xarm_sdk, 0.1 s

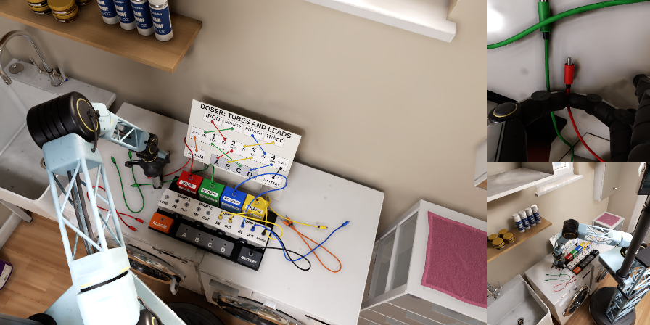R 512 489 14, 7 -3 -100, 70 71 3, 0, tips 0 -13 159, 30 103 172, 0 8 161, -30 107 171. Base. Camera 169 -161 1401, 39 28 -88, 64 -76 5
arm.set_servo_cartesian([511.7, 489.2, 14.2, 178.5, 4.1, 135.2])
arm.set_gripper_position(0)
arm.move_thumb(0.0, -13.0, 158.5)
arm.move_index(30.3, 103.3, 172.3)
arm.move_middle(0.0, 8.0, 160.9)
arm.move_ring(-30.3, 107.1, 170.9)
base.move(0.0, 0.0, 0.0)

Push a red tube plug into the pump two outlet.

arm.set_servo_cartesian([519.9, 506.5, 28.6, 177.7, 3.4, 128.4])
arm.move_thumb(0.0, -4.9, 153.8)
arm.move_index(30.3, 97.0, 175.5)
arm.move_middle(0.0, -4.1, 153.4)
arm.move_ring(-30.3, 108.4, 170.7)
